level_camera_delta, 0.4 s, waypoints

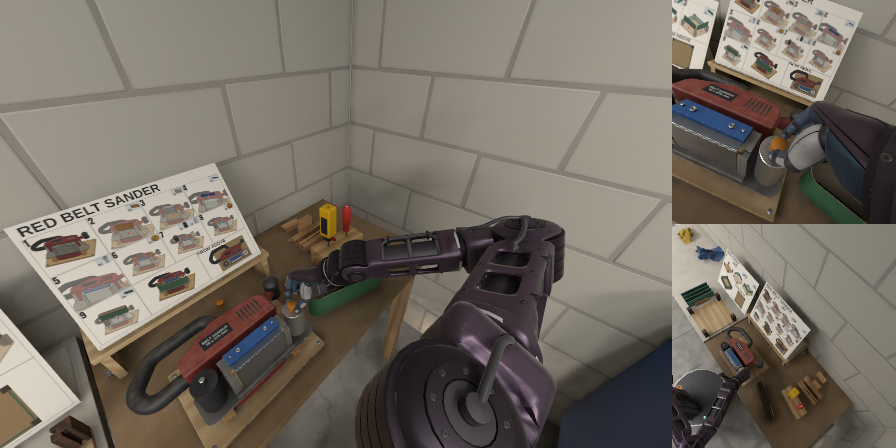R -97 485 348, -33 91 -27, -72 -6 69, 7, tips 15 26 104, 13 53 105, 5 38 52, -8 36 47, -18 35 43. Base. Head -58 37. Camera 659, 0 60 80, 100 0 0

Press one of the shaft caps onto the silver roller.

R499496500500500499493t504536480i508464478m500500500r500500500l500500500 B500500500
